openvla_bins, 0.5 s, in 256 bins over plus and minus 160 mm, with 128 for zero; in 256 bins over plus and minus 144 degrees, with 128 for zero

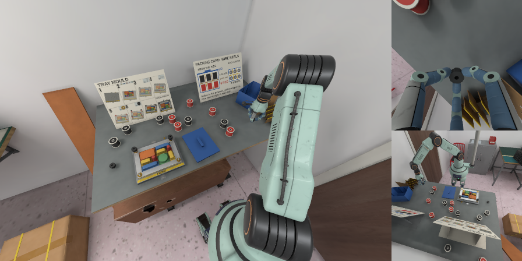R 372 -77 848, 0 62 78, 61 -62 49, 25, tips 0 -21 146, 18 10 145, -18 10 146. Base. Head -25 52. Camera 1521, 0 -62 -79

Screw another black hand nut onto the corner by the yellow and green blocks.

47 156 87 128 100 92 17 128 129 128 127 127 127 129 128 128 128 128 128 128 128
